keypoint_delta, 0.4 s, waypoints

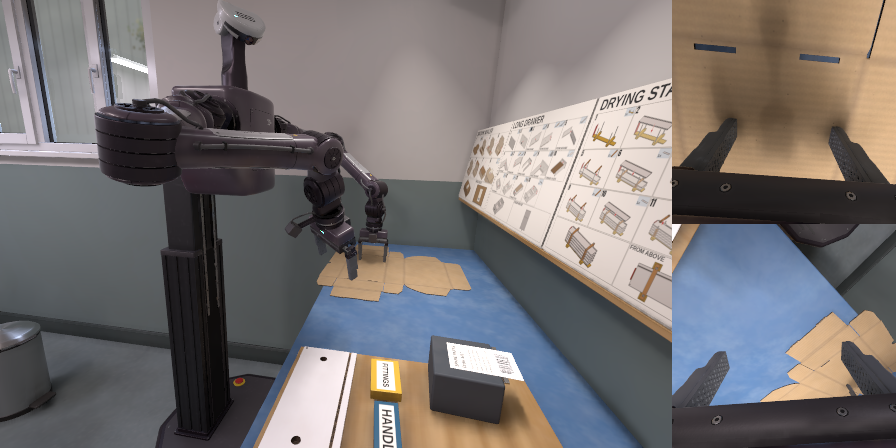R 9 255 720, 15 90 41, -61 -24 75, 110. L 163 422 1241, 0 100 0, 98 0 -21, 90. Base. Camera 437, 1 22 98, 100 -3 0

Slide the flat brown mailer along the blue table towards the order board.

R502501500499500501499499501 L490507464504500499495499501 B500501500
